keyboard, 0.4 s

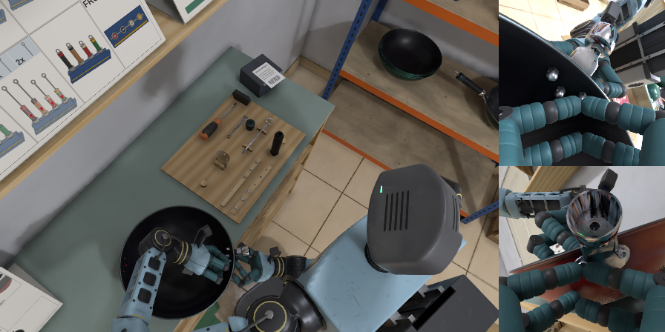R 30 1028 218, -95 -32 -5, -15 32 94, 0, tips 19 -7 109, 19 9 109, -19 2 108, -19 -8 119. L 27 1021 210, 82 55 -13, 36 -68 -64, 0, tips 19 6 109, 19 -7 110, -19 -5 108, -19 5 108. Base. Camera 1090, 8 88 46, 100 -9 0

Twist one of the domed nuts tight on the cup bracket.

L> i2 e1
